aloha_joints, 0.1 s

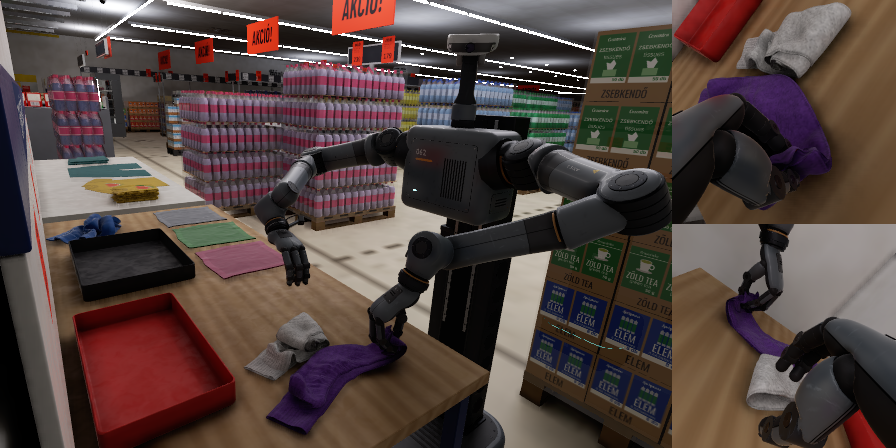R joints 35 70 -47 112 118 -41 -57, 508 -126 102, 7 33 -94, 18 92 34, 50, tips 17 13 123, 27 80 125, 6 80 125, -16 80 121. L joints 57 77 -90 132 39 -50 63, 449 158 52, -20 8 -98, -89 40 21, 3, tips 17 -37 123, 24 -55 124, 6 -57 124, -13 -51 121. Torso joints 670. Base. Camera 1026 654 537, -61 -74 -29, -78 63 4
[1.001, 1.344, -1.574, 2.300, 0.682, -0.866, 1.100, 0.03, 0.017, -0.037, 0.123, 0.024, -0.055, 0.124, 0.006, -0.057, 0.124, -0.013, -0.051, 0.121, 0.605, 1.229, -0.824, 1.952, 2.052, -0.716, -1.002, 0.52, 0.017, 0.013, 0.123, 0.027, 0.080, 0.125, 0.006, 0.080, 0.125, -0.016, 0.080, 0.121, 0.670, 0.000, 0.000, 0.000]

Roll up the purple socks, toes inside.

[1.127, 1.265, -1.579, 2.227, 0.983, -0.976, 0.975, 0.00, 0.018, -0.043, 0.121, 0.023, -0.050, 0.122, 0.006, -0.055, 0.123, -0.013, -0.051, 0.121, 0.605, 1.229, -0.824, 1.952, 2.053, -0.716, -1.003, 0.53, 0.017, 0.013, 0.123, 0.026, 0.080, 0.125, 0.006, 0.080, 0.125, -0.015, 0.080, 0.121, 0.670, 0.000, 0.000, 0.000]
